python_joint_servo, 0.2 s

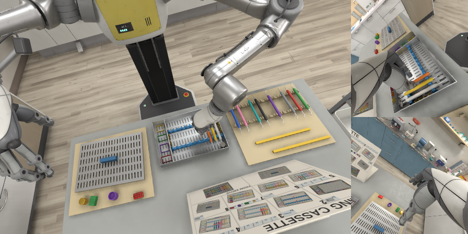R joints 92 64 -59 87 -102 85 -137, 681 -208 395, 0 0 -100, 100 0 0, 104, tips 9 -10 133, 25 112 135, 7 113 135, -11 113 131. L joints 58 59 -63 113 89 -64 -27, 577 182 55, 0 19 -98, -3 98 19, 6, tips 16 -34 135, 17 -66 136, 7 -47 79, -11 -44 71. Torso joints 749. Base. Camera 882 85 721, -50 -2 -87, 21 97 -15
right.servo_j([1.613, 1.119, -1.023, 1.523, -1.788, 1.477, -2.384])
right.gripper.move(0.104)
right.move_thumb(0.009, -0.010, 0.133)
right.move_index(0.025, 0.112, 0.135)
right.move_middle(0.007, 0.113, 0.135)
right.move_ring(-0.011, 0.113, 0.131)
left.servo_j([1.015, 1.026, -1.099, 1.966, 1.551, -1.112, -0.479])
left.gripper.move(0.006)
left.move_thumb(0.016, -0.034, 0.135)
left.move_index(0.017, -0.066, 0.136)
left.move_middle(0.007, -0.047, 0.079)
left.move_ring(-0.011, -0.044, 0.071)
torso.move(0.749)
base.move(0.000, 0.000, 0.000)

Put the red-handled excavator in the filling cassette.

right.servo_j([1.613, 1.119, -1.023, 1.523, -1.788, 1.477, -2.383])
left.servo_j([1.012, 1.098, -1.083, 1.971, 1.624, -1.109, -0.548])
left.gripper.move(0.001)
left.move_thumb(0.016, -0.036, 0.135)
left.move_index(0.017, -0.064, 0.136)
left.move_middle(0.007, -0.047, 0.080)
